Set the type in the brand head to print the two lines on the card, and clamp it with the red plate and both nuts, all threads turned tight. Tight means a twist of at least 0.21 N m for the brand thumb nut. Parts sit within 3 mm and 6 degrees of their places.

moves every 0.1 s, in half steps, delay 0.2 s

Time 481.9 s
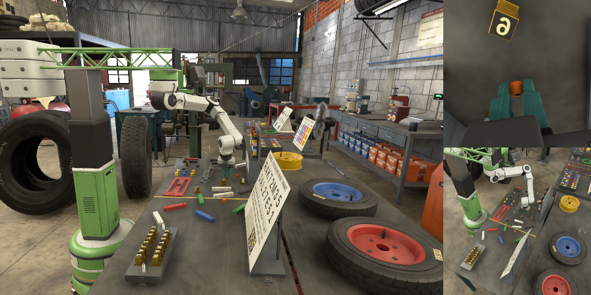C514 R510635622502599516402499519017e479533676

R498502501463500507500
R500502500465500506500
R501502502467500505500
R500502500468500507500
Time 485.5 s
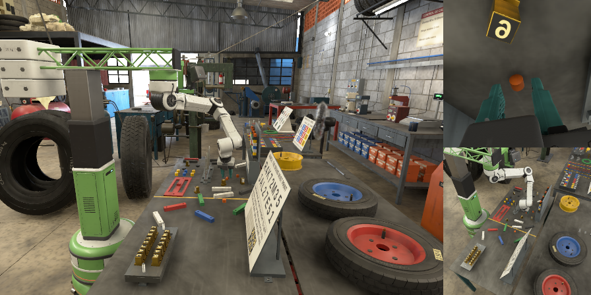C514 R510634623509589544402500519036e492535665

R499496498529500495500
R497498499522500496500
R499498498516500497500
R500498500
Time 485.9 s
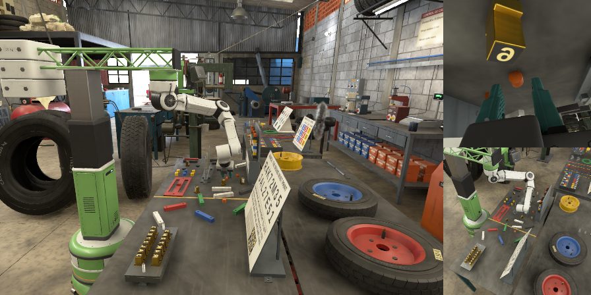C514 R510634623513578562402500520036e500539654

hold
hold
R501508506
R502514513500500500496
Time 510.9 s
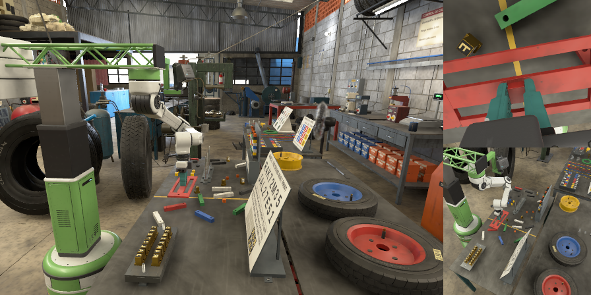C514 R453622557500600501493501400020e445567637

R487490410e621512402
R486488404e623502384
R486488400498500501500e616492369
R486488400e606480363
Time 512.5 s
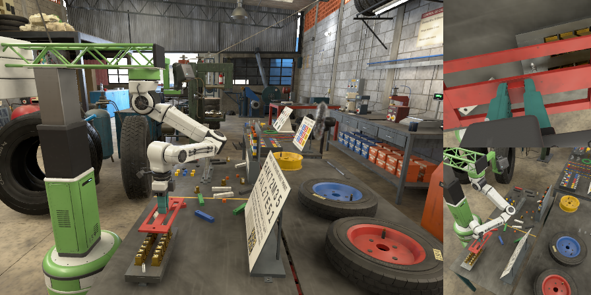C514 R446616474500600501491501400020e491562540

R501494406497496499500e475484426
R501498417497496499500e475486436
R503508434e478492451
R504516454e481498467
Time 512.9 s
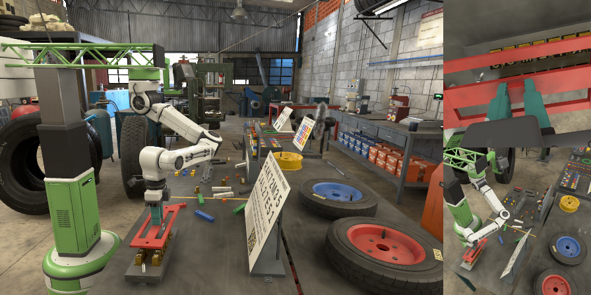C514 R445615453500600500495500400020e485559523

R505516478e488502486
R505514491e496504497
hold
hold
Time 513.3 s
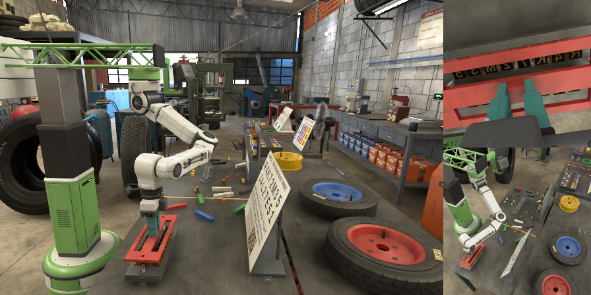C514 R445618444500600500496500400020e482559519

R501496502
hold
hold
hold
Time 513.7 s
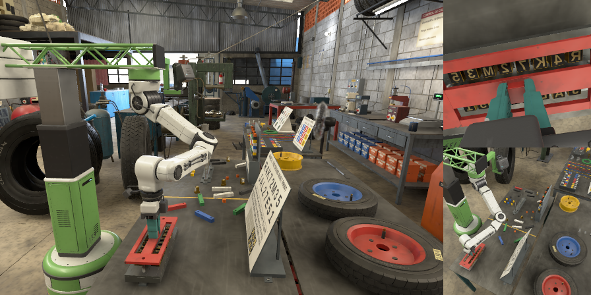C514 R446619444500600500496500400020e482560519

R498502501
R498508501
R498514501
R500516500
R500518500
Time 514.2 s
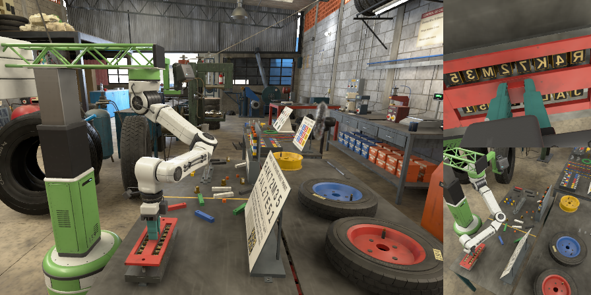C514 R445621445500600500496500400020e482561519

R500518500
R498518501
R500516500
R500510500
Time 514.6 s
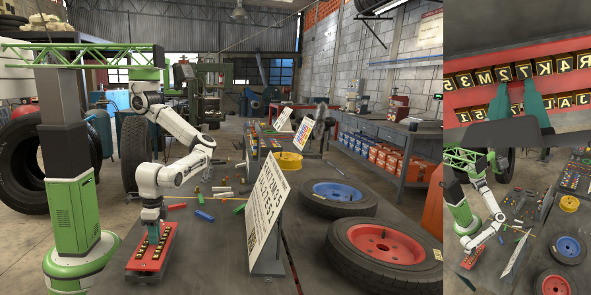C514 R445626445500600500496500400020e481563519

hold
hold
R498502501500500500510
R498502501500500500508
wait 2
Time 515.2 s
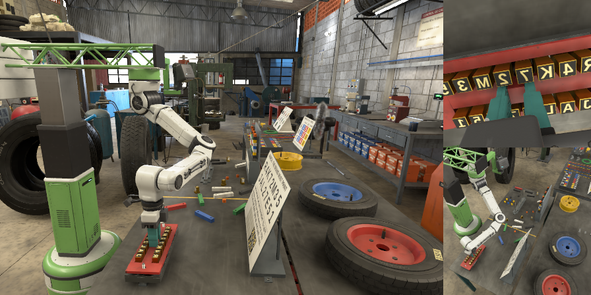C514 R446627445500600500496500400020e480564519

hold
hold
R500492500
R500480500
R503466505500500500510e512482501
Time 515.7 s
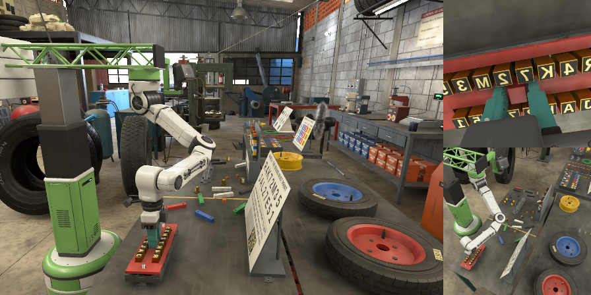C514 R445627445500600500495500400028e480564519

R504452518e520476508
R506452539
R508468565
R514486591
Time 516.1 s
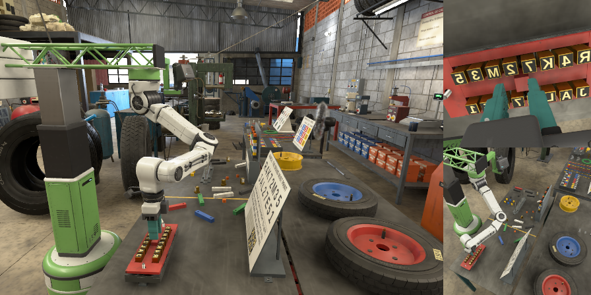C514 R446618449500600500495500400034e484560522

R516498615500504500500e536510600
R515504626e534508615
R515506631e524510622
R513506632503500501500e515510626
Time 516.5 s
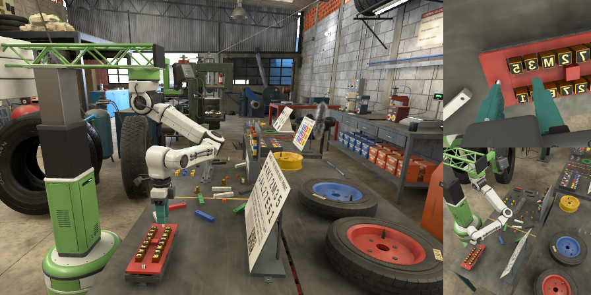C514 R449617472500600499494499400038e492562543

R513506632503498501500e508504630
R512506632503494501500e500498636
R512506632502490499500e491490640
R510506629502488499500e480484641
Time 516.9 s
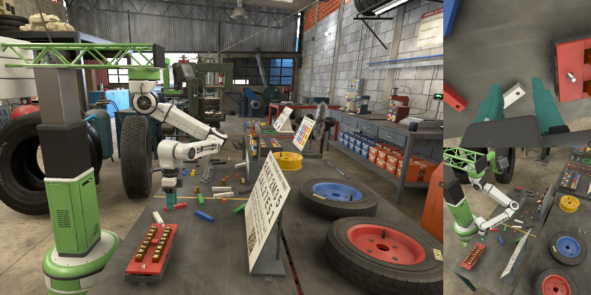C514 R452618500500600499496499400038e493563572

R507506623503484501500e469480640
R506506622503480501500e459470643
R506504622501476502500e443462646
R505504620500474500500e428454644
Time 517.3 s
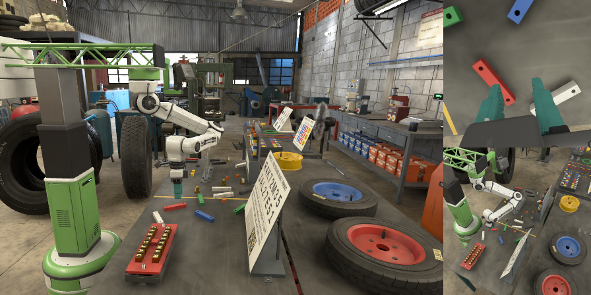C514 R454619526500600500508500400038e487559602

R505504614502476499500e419450634
R501504606503480501500e414442616
R502504599501484502500e412434601
R499504594500488500500e412430588
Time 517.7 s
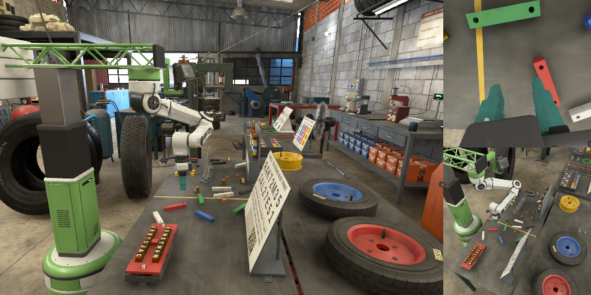C514 R455620551500600500525500403038e470548631

R497502593500492500500e406430575
R494502592500494500500e376454570
R494502592501492502500e345480565
R491504591501492502500e332494549
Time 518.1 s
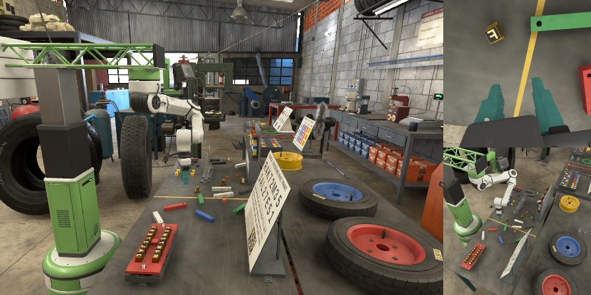C514 R454621571500600500532500405038e447535649

R490504592502492499500e358470532
R486504598502492499500
R487504609500492500500
R485504619500490500500
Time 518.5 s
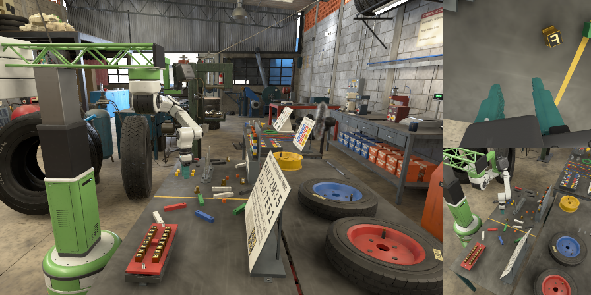C514 R452622591500600500537500407038e417527657

R481504625500490500500
R480506628500490500500
R480506628500488500500e413474482
R479504629502488499500e402508477
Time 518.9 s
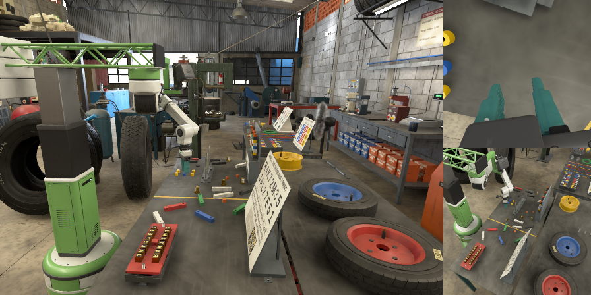C514 R448623618500600500544500410038e397512656

R476504628500490500500e415518477
R477506625500490500500e445508483
R479506620500490500500
R478508609502490499500
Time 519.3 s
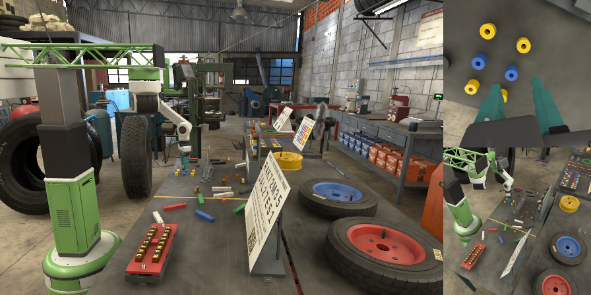C514 R444624645500600500552500414038e380513652

R481514596502492499500
R484520572500494500500
R490520543
R495514518502498499500
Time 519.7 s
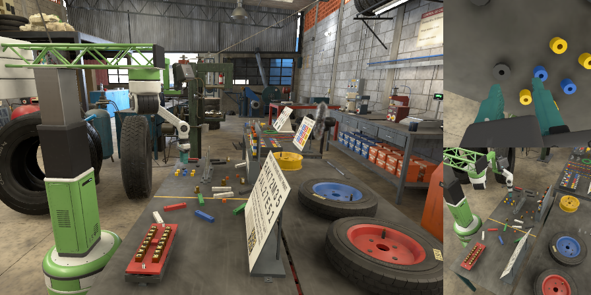C514 R439627666500600499557500418038e376518651

hold
hold
hold
R500500500
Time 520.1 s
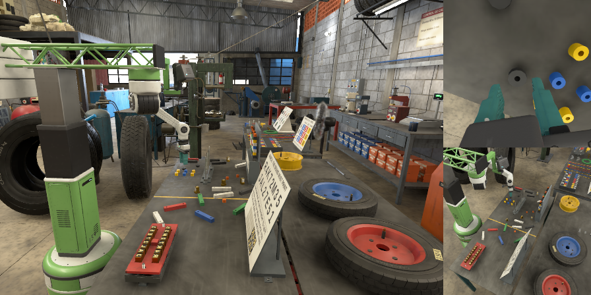C514 R439629668500600500558500418038e376519650

R500502500
R500518500
R500536500e496542497
R500542500e496550495
R500536500500500500462
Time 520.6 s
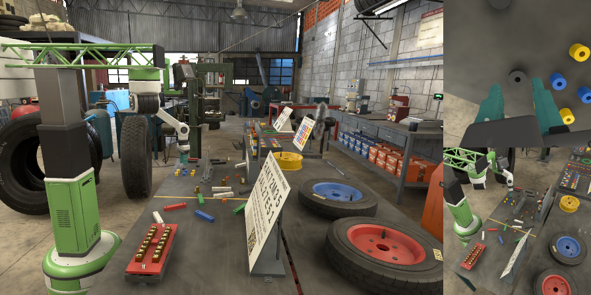C514 R439632668500600500558500418038e376524650

R500524500
R500514500
R500506500
hold
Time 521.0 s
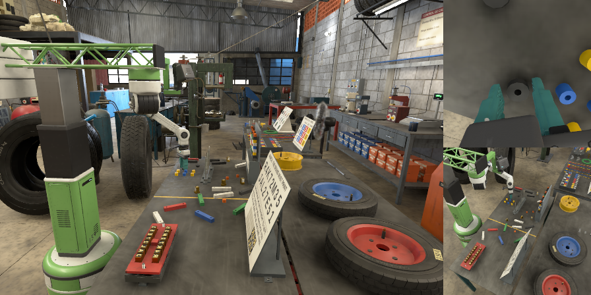C514 R439639668500600500557500418038e376529650

hold
hold
hold
hold
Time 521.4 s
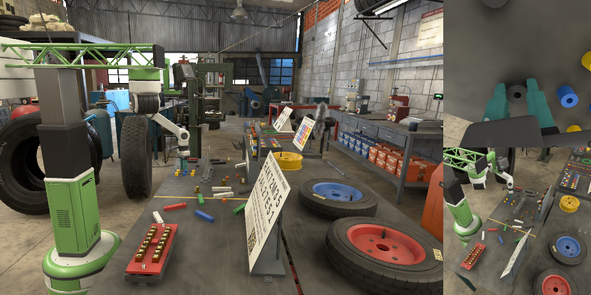C514 R439639668500600500557500418025e376529650

R500486500
R501472497
R505456482
R508450462
R515458435e504462503
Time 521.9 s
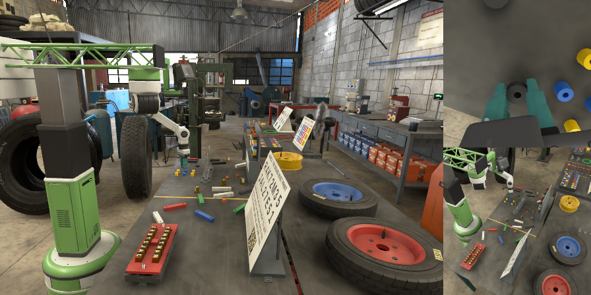C514 R439634667500600500557500418025e375526650

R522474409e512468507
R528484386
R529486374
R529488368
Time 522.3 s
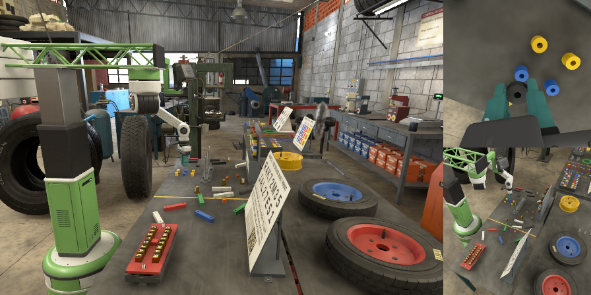C514 R444627649500600500558500418025e377519651

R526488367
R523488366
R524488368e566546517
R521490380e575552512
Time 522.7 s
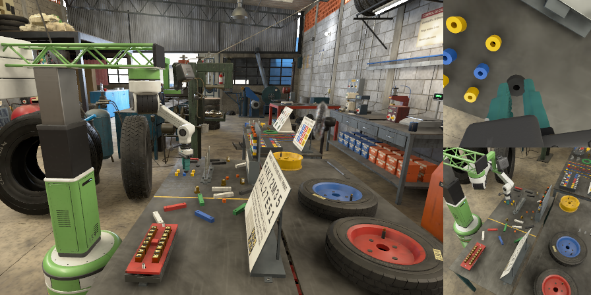C514 R449625620500600500557500418008e386525654

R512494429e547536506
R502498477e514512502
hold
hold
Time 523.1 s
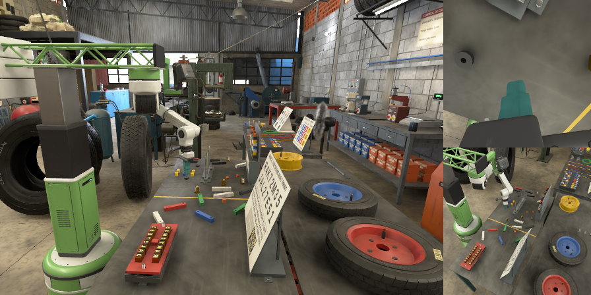C514 R452623604500600500557500418000e396532655

R497500513500500500538
R495502531
R490506556
R486510576
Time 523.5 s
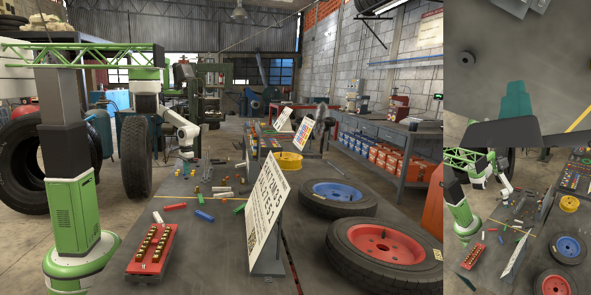C514 R452624607500600500557500418000e394530655

R485516579
R488520566
R493520544
R497516521
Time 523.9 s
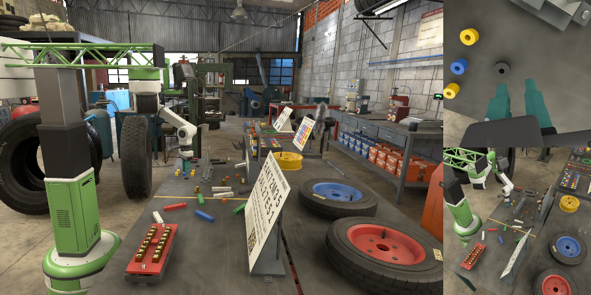C514 R449627622500600500557500418031e386525654

hold
R500502500
hold
R500500500
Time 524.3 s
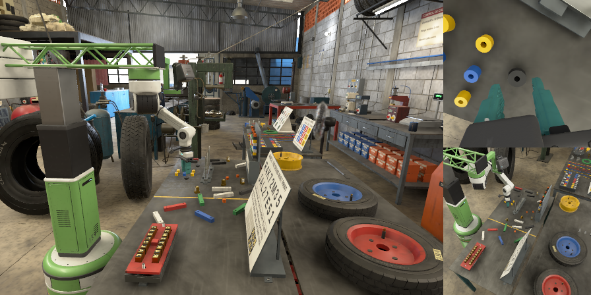C514 R448629625500600500557500418038e385526653

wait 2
R500518500
R500536500
R502542499
R500536500500500500462e513522500
R500524500e512512501
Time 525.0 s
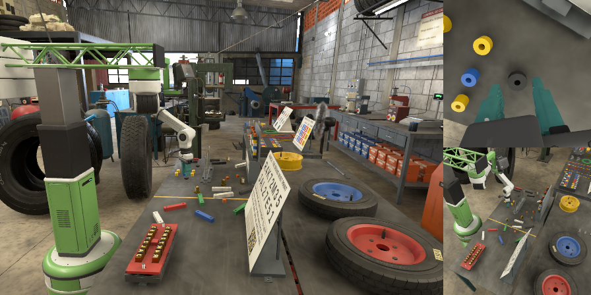C514 R449634625500600500558500418038e386531653

R500514500e506510499
R500506500e502506499
Re502502499
hold
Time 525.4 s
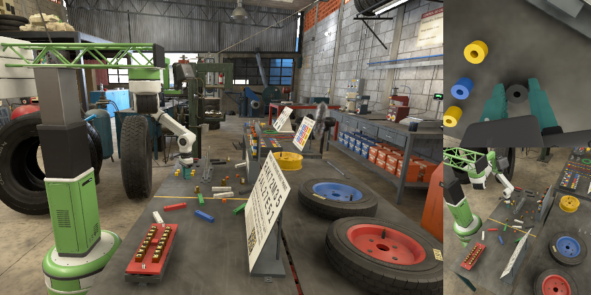C514 R449639625500600500557500418026e387532653

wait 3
R500488500
R499474498
R503460487
R507454470
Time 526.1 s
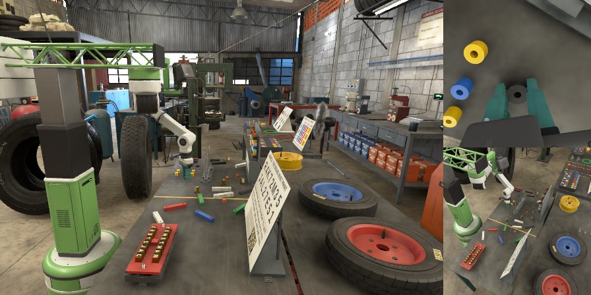C514 R449637625500600500557500418025e387531653

R514458437
R519468408500498500500
R522478387
R521484376
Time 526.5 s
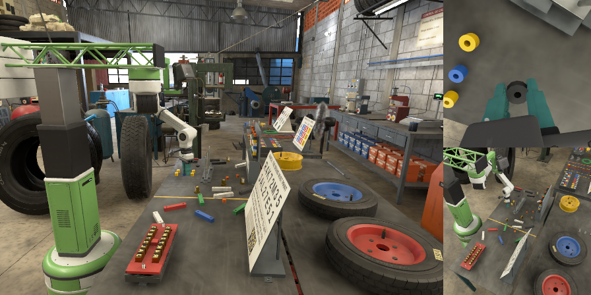C514 R451629615500600500558500418025e391531654

R520486377500498500500e598574496
R516486383
R512488394498498501500
R510490402
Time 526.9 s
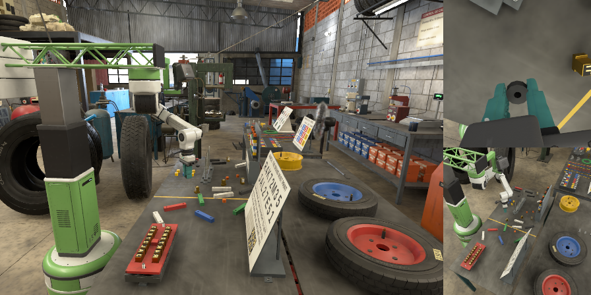C514 R455625590500600500559500419025e411546654

R507490405
R506490403
R503490403500504500500
R502490401500512500500e619550426
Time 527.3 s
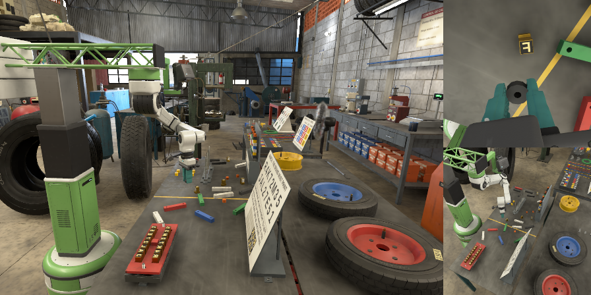C514 R457623568500600500559500419025e431563644

R499488398500524500500e636528418
R497488399500534500500e624528403
R495488395500540500500e605536391
R495488389499544498500e593536376
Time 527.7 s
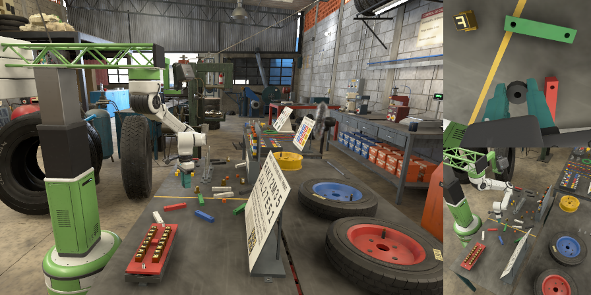C514 R457621547500600500549500413025e457572626

R490488380499546498500e586530362
R487486373500544500500e575524349
R484486372498532501500e556520347
R480488374497520499500e545508351
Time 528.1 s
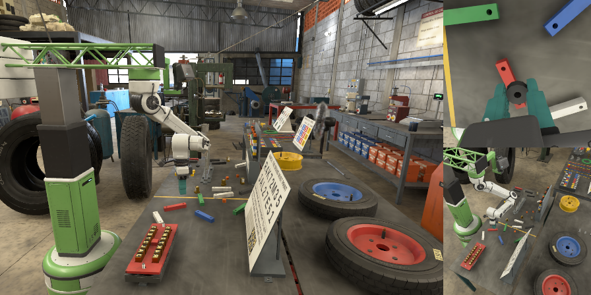C514 R456618522500600500518500402025e476579596

R477488376499492498500e548480354
R476486374499460498500e550452353
R478486382497438499500e543440365
R477488395496428500500e528444384
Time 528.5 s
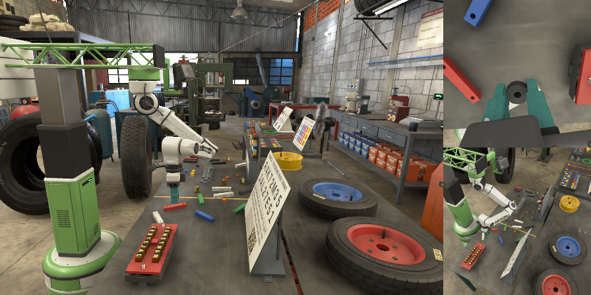C514 R452615495500600501514501401025e486575564

R483490419496436502500e506470417
R488492444498452501500e491494446
R494496470498472501500
hold
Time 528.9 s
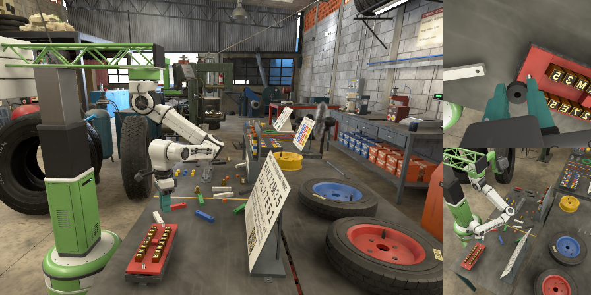C514 R447613475500600501557501418025e488569544

hold
hold
hold
R501514502500492500500
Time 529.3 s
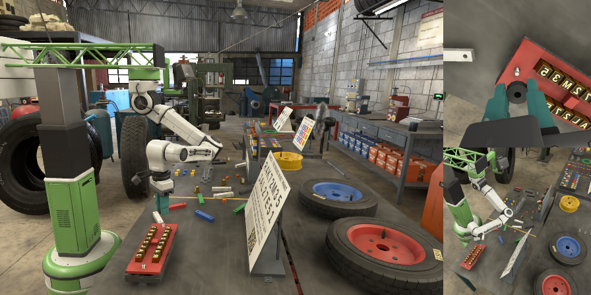C514 R446613473499600500563500423025e487569543

R501530502502486499500
R500536500502488499500
R498534501499496498500
R500526500
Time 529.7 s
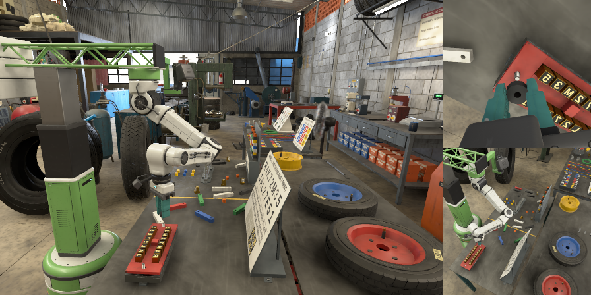C514 R447618473500600501568501427025e486572544

R500518500
R500514500
R500514500e501500502
R500514500
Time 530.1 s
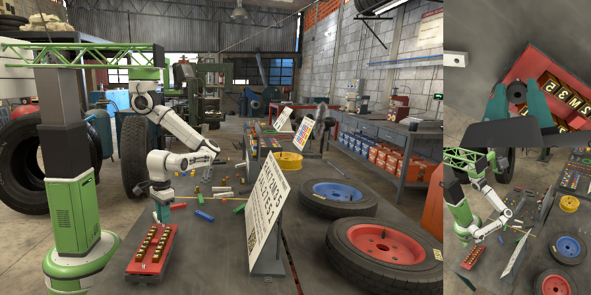C514 R447623473500600500569500427025e484574546

R500512500
hold
R500502500
hold
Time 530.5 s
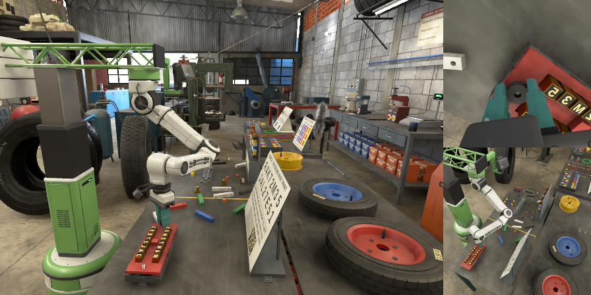C514 R447625473500600500569500427025e484575546

hold
R500502500500544500500
R500502500500590500500e526460489
R500502500500608500500
R500502500500610500500e528450484
R498502501502610499500
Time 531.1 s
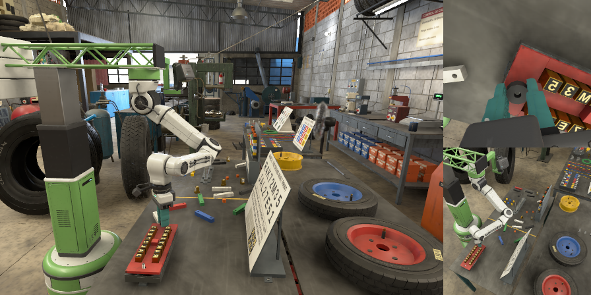C514 R447625473500600500533500406025e488568544

R498502501502610499500
R498502501500610500500e518454482
R498502501500612500500
R498502501502610499500
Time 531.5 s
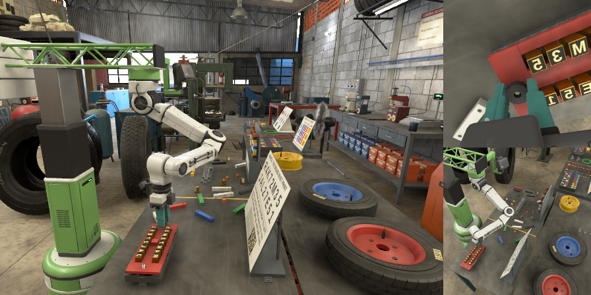C514 R447625473500600500455500411025e493558541

R498502501502610499500e511458481
R499502503500610500500
R499500503499610498500e508458480
R499500503501610497500
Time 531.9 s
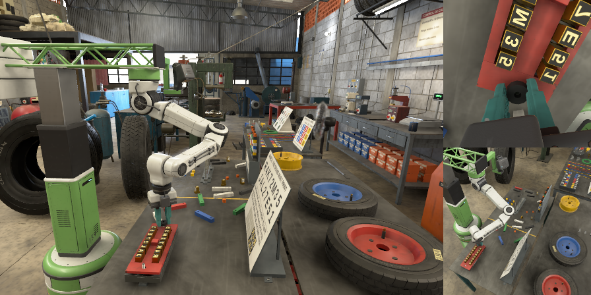C514 R447625473500600500404500472025e496550538

R498500501502608499500
R498500501502608499500e505464482
R499500503500610500500
R501500502500610500500e500468482
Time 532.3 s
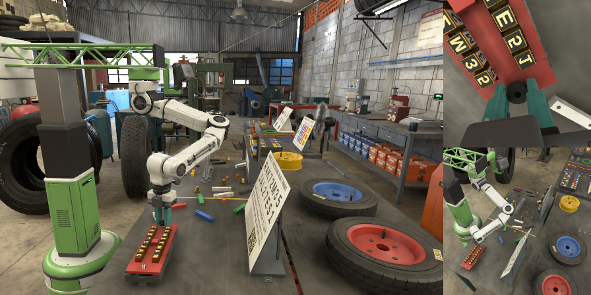C514 R447625473500600500413500550025e497542534

R501500502501610497500
R500500500499610498500e501468484
R500500500500608500500
R500500500499608498500
